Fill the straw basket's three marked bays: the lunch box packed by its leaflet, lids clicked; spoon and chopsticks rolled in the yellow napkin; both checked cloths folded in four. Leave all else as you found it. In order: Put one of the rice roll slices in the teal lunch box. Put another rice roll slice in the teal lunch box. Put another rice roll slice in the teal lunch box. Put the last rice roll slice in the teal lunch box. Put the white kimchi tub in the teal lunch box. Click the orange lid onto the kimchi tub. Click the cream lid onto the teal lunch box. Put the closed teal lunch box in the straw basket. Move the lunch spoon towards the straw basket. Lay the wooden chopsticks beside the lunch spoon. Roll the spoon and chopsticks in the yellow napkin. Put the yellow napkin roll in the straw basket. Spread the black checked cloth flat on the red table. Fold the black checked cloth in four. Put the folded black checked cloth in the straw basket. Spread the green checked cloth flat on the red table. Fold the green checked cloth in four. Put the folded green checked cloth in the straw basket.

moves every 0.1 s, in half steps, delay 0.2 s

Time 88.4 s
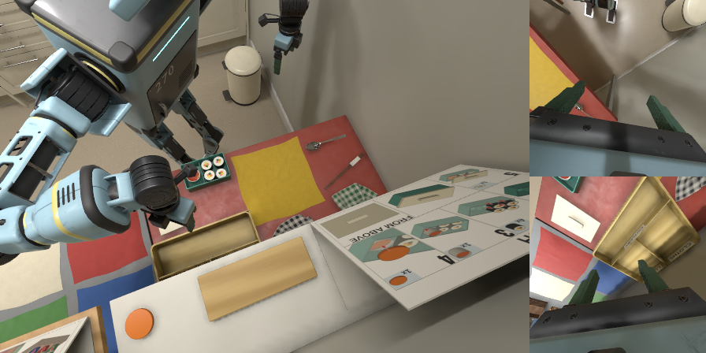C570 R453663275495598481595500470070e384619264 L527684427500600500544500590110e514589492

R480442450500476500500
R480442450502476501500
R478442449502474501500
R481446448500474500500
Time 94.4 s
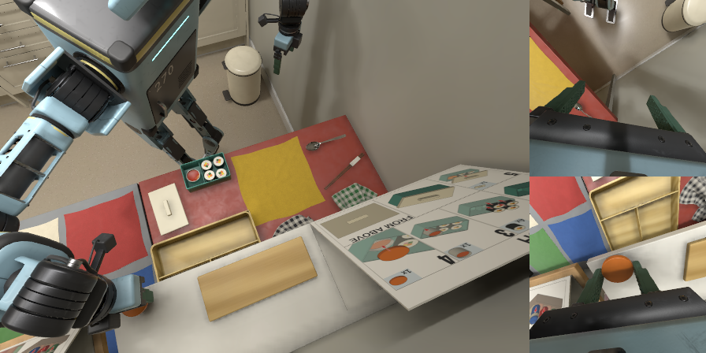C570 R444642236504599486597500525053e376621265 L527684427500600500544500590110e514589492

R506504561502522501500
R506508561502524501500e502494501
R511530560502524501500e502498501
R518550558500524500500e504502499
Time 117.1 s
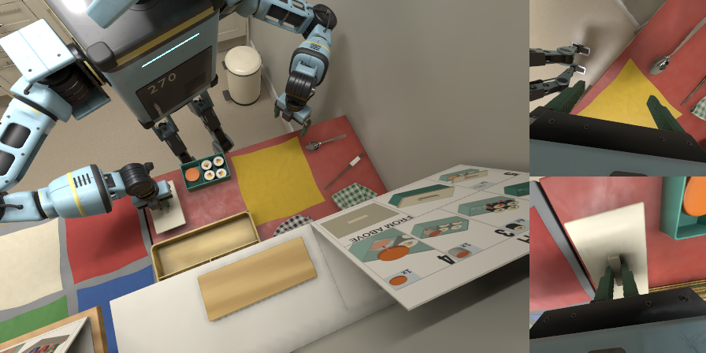C570 R423725300506599487593500537015e355640280 L534709376500600500578500437110e555666449

R522488524500532500500
R525500529500536500500
R527500527500536500500
R527500527502536501500
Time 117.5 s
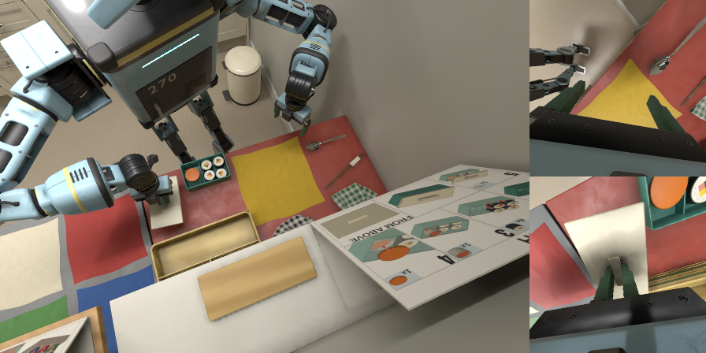C570 R426717303503599486598500520015e360637278 L534709376500600500578500437110e555666449

R525500529502536501500
R525500529500536500500
R527500529500534500500
R527500527500534500500e555506498
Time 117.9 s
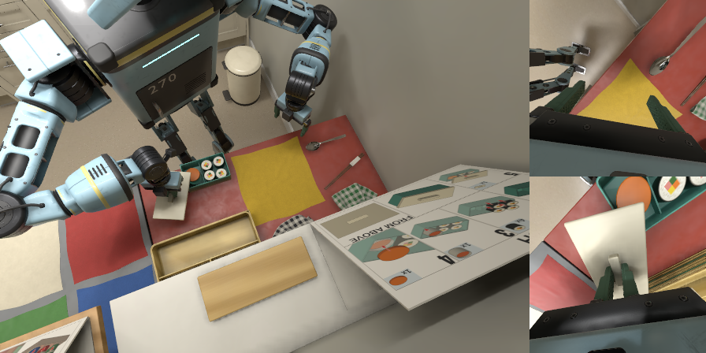C570 R432717309499599486600500492015e372639276 L534709376500600500578500437110e555666449

R527500529500536500500
R525498529500536500500
R525500529500536500500
R527500529500536500500
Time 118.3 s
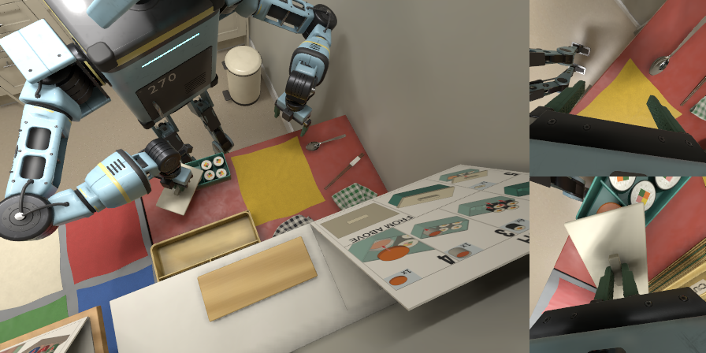C570 R438717316495599487594500465015e384642275 L535709376500600500578500437110e555666449

R527500529500536500500
R527500529500536500500
R527500529500536500500
R527498529500536500500
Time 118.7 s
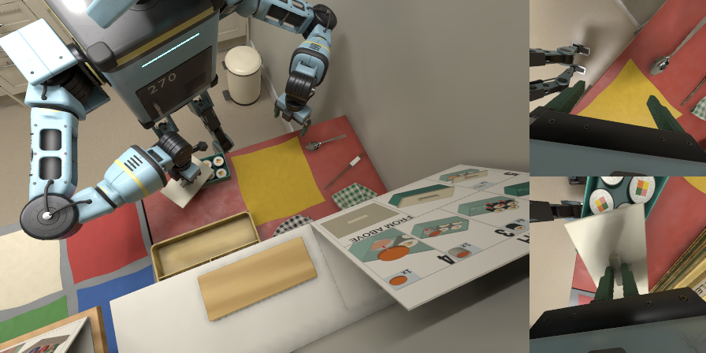C570 R444717322491599489580500440015e394645276 L534709376500600500578500437110e555666449

R527500527500536500500
R525502529500534500500e536510511
R523504526500534500500e532510510
R521504525500536500500e528514511
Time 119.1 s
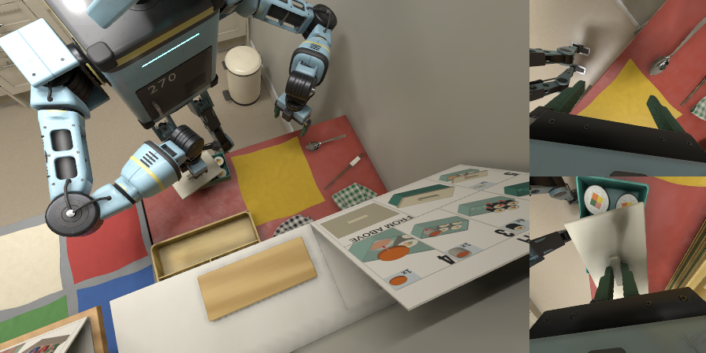C570 R450717329489599492561500420015e403649279 L534709376500600500578500437110e555666449

R520504525500534500500e526516512
R514504515501520498500
R506508506
R501510503500500500500
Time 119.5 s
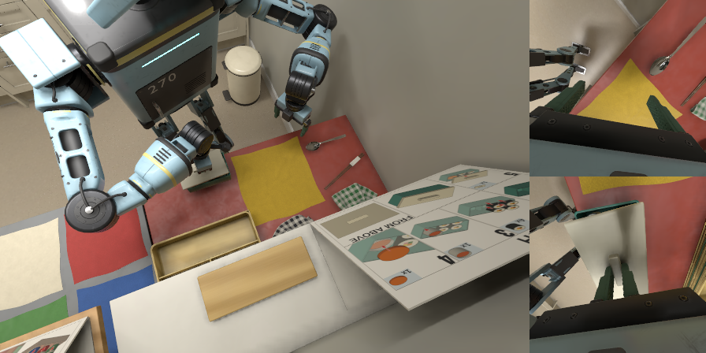C570 R454718334487599495540500408015e410652281 L534709376500600500578500437110e555666449

R501508503
R501506503
hold
hold
